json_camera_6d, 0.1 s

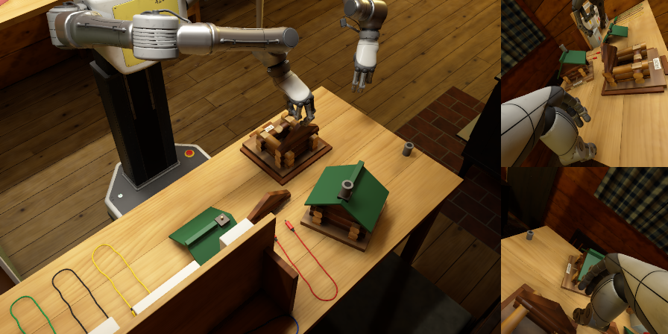R 139 -150 1400, 2 64 77, 72 53 -46, 32, tips 15 27 134, 25 75 136, 7 75 135, -11 43 71. L 356 -279 1605, 0 64 77, 12 -76 64, 37, tips 14 -24 134, 26 -77 136, 7 -77 135, -11 -44 71. Base. Camera 1194, 0 -64 -77
{"right": {"position": [0.139, -0.150, 1.400], "rotation": [0.698, -0.557, 0.450, 0.716, 0.525, -0.460], "gripper": 0.032, "thumb": [0.015, 0.027, 0.134], "index": [0.025, 0.075, 0.136], "middle": [0.007, 0.075, 0.135], "ring": [-0.011, 0.043, 0.071]}, "left": {"position": [0.356, -0.279, 1.605], "rotation": [-0.993, -0.093, 0.077, 0.121, -0.761, 0.637], "gripper": 0.037, "thumb": [0.014, -0.024, 0.134], "index": [0.026, -0.077, 0.136], "middle": [0.007, -0.077, 0.135], "ring": [-0.011, -0.044, 0.071]}, "base": [0.000, 0.000, 0.000]}

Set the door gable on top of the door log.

{"right": {"position": [0.120, -0.135, 1.354], "rotation": [0.710, -0.544, 0.447, 0.704, 0.539, -0.462], "gripper": 0.036, "thumb": [0.015, 0.024, 0.134], "index": [0.025, 0.077, 0.136], "middle": [0.007, 0.077, 0.135], "ring": [-0.011, 0.044, 0.070]}, "left": {"position": [0.356, -0.279, 1.605], "rotation": [-0.993, -0.093, 0.078, 0.121, -0.762, 0.636], "gripper": 0.037, "thumb": [0.014, -0.024, 0.134], "index": [0.026, -0.077, 0.136], "middle": [0.007, -0.078, 0.135], "ring": [-0.011, -0.044, 0.071]}, "base": [0.000, 0.000, 0.000]}
